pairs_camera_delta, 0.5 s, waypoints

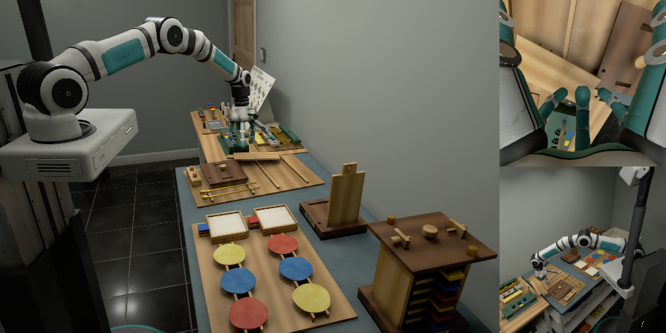R -19 -99 1433, 8 96 28, -93 -3 35, 101, tips 0 -121 126, 111 -36 130, 20 28 147, 11 -16 109, -33 -11 146. Base. Camera 647, -1 -90 -44

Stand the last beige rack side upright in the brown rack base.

position x=-39 y=+9 z=+34 rotation rx=-3.7 ry=-43.5 rz=-14.0 grip=-1 thumb thumb_x=+0 thumb_y=-1 thumb_z=-2 index index_x=+1 index_y=+0 index_z=-1 middle middle_x=+0 middle_y=+0 middle_z=+0 ring ring_x=+0 ring_y=+0 ring_z=+0 little little_x=+0 little_y=+1 little_z=+0 | base forward=+0 left=+1 turn_left=+0.0
